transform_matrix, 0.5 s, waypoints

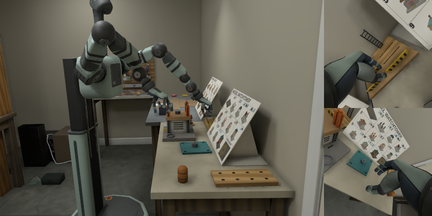R 422 -187 1003, -1 1 -100, 100 0 -1, 44, tips 13 11 105, 20 68 106, 5 68 105, -8 34 56. L 627 213 884, -1 0 -100, -99 -15 1, 7, tips 13 -25 105, 13 -53 105, 5 -37 63, -8 -34 55. Base. Camera 663 -1297 1267, -20 95 -22, 98 20 -4
right matrix: 0.003 1.000 -0.010 0.422 1.000 -0.003 0.008 -0.187 0.008 -0.010 -1.000 1.003; gripper: 0.044; thumb: 0.013 0.011 0.105; index: 0.020 0.068 0.106; middle: 0.005 0.068 0.105; ring: -0.008 0.034 0.056
left matrix: 0.150 -0.989 -0.007 0.627 -0.989 -0.150 -0.001 0.213 -0.001 0.007 -1.000 0.884; gripper: 0.007; thumb: 0.013 -0.025 0.105; index: 0.013 -0.053 0.105; middle: 0.005 -0.037 0.063; ring: -0.008 -0.034 0.055
base: 0.000 0.000 0.000

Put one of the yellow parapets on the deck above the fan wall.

right gripper: 0.045; ring: -0.008 0.034 0.055
left matrix: 0.164 -0.986 -0.006 0.652 -0.986 -0.164 -0.001 0.182 0.000 0.006 -1.000 0.848; thumb: 0.013 -0.025 0.104
